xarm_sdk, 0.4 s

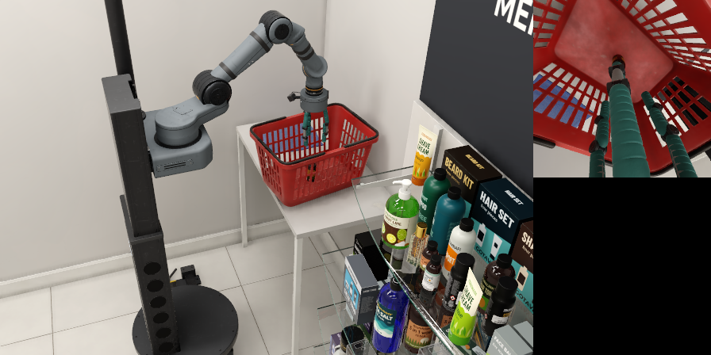R 591 126 205, 2 0 -100, -1 -100 0, 70. Base. Camera -178 -1588 1399, 26 76 -59, 95 -33 -1
arm.set_servo_cartesian([591.3, 125.7, 205.5, -179.9, -1.2, -0.8])
arm.set_gripper_position(463)
base.move(0.0, 0.0, 0.0)

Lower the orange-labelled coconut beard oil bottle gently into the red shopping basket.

arm.set_servo_cartesian([567.5, 125.8, 293.9, -180.1, -0.5, -0.8])
arm.set_gripper_position(529)
base.move(0.0, -0.1, 0.0)
